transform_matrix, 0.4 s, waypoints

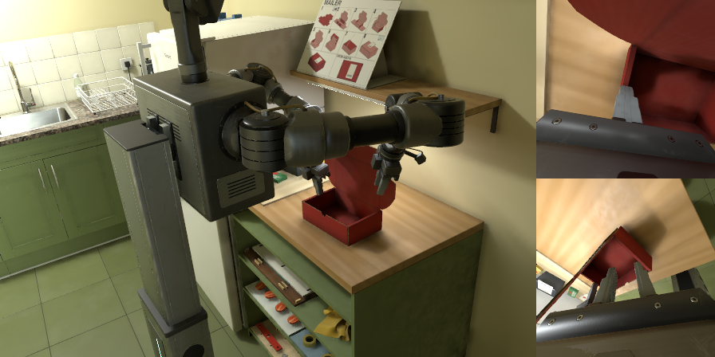R 554 -104 192, 1 32 -95, -54 -80 -27, 30. L 526 155 87, 21 0 -98, 1 -100 0, 0. Base. Camera -369 -974 843, 47 77 -43, 83 -55 -8
right matrix: 0.843 -0.537 0.006 0.554 -0.511 -0.798 0.320 -0.104 -0.167 -0.273 -0.948 0.192; gripper: 0.030
left matrix: 0.978 0.010 0.207 0.526 0.009 -1.000 0.002 0.155 0.207 0.000 -0.978 0.087; gripper: 0.000
base: 0.000 0.000 0.000

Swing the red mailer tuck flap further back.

right matrix: 0.431 -0.902 -0.023 0.579 -0.724 -0.361 0.588 -0.116 -0.539 -0.237 -0.808 0.259; gripper: 0.035
left matrix: 0.977 0.013 0.213 0.525 0.013 -1.000 0.003 0.156 0.213 0.000 -0.977 0.084
